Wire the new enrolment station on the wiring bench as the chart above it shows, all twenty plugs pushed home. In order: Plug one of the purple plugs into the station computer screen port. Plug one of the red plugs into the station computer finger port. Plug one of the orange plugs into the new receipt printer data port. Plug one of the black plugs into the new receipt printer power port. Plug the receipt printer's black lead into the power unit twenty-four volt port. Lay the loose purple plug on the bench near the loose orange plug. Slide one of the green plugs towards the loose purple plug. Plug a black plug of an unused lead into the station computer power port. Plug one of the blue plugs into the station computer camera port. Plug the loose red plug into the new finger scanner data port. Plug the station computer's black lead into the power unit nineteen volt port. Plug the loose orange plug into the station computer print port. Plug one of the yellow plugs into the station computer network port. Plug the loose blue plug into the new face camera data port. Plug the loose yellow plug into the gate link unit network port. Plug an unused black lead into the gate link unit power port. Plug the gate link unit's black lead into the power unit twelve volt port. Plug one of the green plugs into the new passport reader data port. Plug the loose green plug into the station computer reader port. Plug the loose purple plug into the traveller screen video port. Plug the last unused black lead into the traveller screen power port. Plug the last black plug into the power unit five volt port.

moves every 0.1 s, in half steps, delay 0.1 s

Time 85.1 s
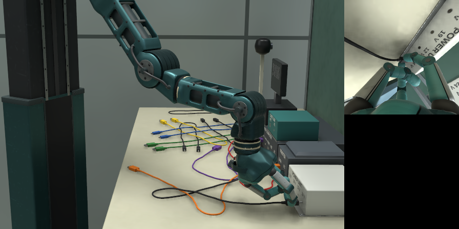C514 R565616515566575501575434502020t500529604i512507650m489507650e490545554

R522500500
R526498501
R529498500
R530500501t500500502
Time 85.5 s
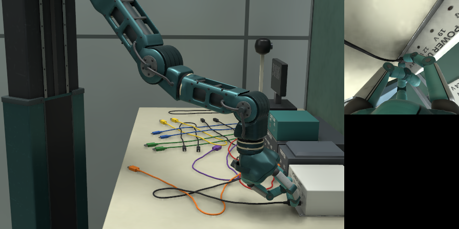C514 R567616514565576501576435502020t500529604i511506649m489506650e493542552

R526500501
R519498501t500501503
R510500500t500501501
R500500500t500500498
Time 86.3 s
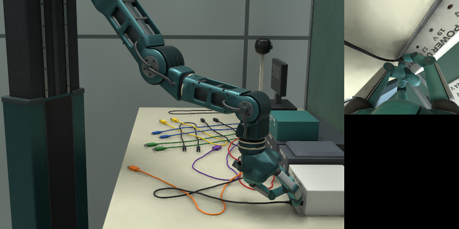C514 R568616514566576500575434502020t500529604i512507649m489506650e492543553

Rt500500501i507504499m493504499
hold
Rt500500502i507504499m493504499
Ri508504499m492504499
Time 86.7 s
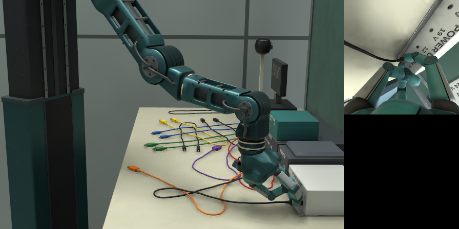C514 R568616514566575500575434502025t500529605i515509648m486508649e493543553

Ri507504502m493504502
Rt500500498i504502503m496503503
Ri501500503m499501503
Ri499500503m500500503
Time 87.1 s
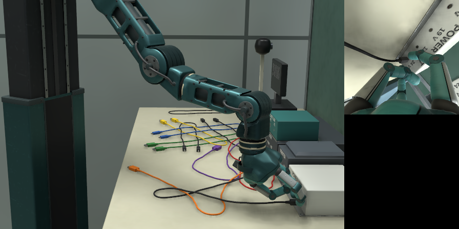C514 R568616514566575500575434502038t500529606i523513650m478513650e493542553

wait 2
Rt500500501
hold
R499498502t500500502
R496488499t500500502
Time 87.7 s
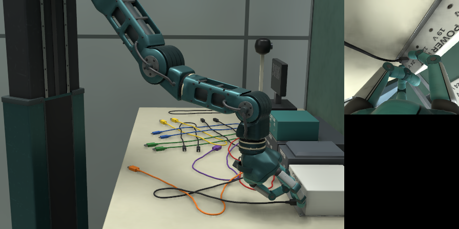C514 R568616514566575500575434502037t500529605i522513653m477513653e493543553

R488476497500496500500
R473464489500484500500
R461460490502470501500
R450468527502458501500
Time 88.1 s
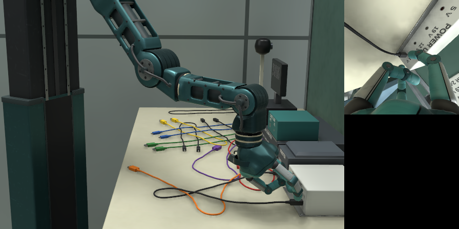C514 R564610513565576505575435508037t500529606i522513653m477513653e490545553

R448480573500452500500
R450492609500456500500
R459496620500462500500
R466500624502466501500
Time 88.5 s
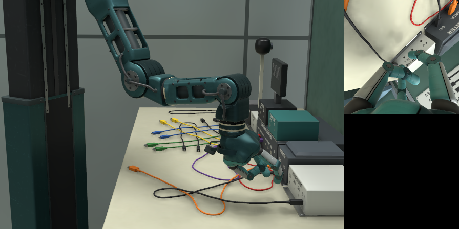C514 R554606529560576525570435530037t500529606i522513653m477513653e481552559

R469502624502468501500
R470502622500468500500
R470504622500470500500
R472504623502472501500
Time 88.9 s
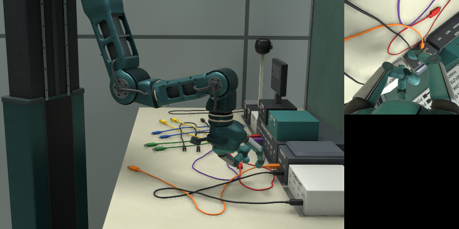C514 R547607554553576537562436545037t500529606i522513653m477513653e472559572

R474504623502474501500
R476506624502476501500
R477508622500478500500
R479508623501478498500
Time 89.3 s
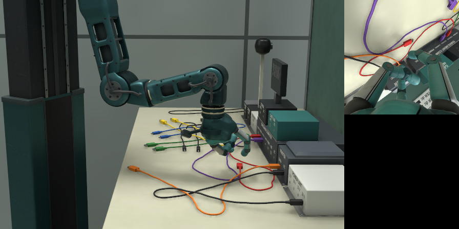C514 R541608580545577546554436555037t500529606i522513653m477513653e464563581

R482508623503480499500
R482510623502482501500
R485510621502484501500
R487510615503486499500
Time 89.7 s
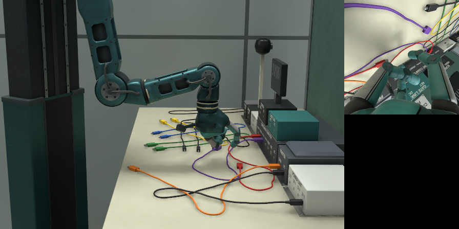C514 R537610606538577551546436562037t500529606i522513653m477513653e458564586

R488510603503488499500
R489508587500490500500
R493506570500492500500
R496504553502494501500
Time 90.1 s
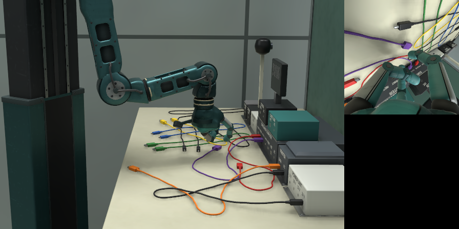C514 R535611626534577554541436565037t500529606i522513653m477513653e458564590

R497504539502496501500
R498502521
hold
hold
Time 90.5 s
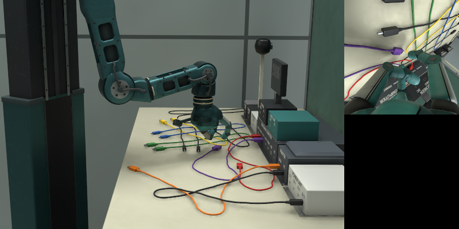C514 R534612633533577555539436566037t500529606i522513653m477513653e460563591

hold
R499512497
R498526496500504500500
R496534495
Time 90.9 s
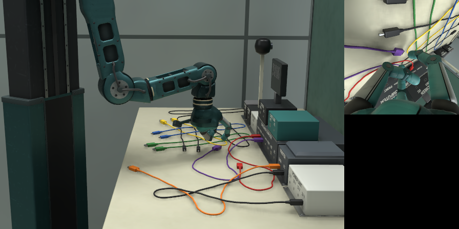C514 R534614632533577555540436566037t500529606i522513653m477513653e460563591

R498532496
R499526497501502498500
R500520500
hold
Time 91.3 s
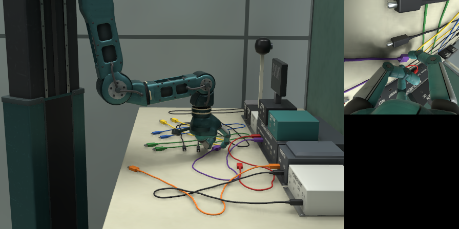C514 R533620632534576555541435565037t500529606i522513653m477513653e458564591

hold
R500500500
hold
Ri492495500m509495500
Ri486492494m514492494
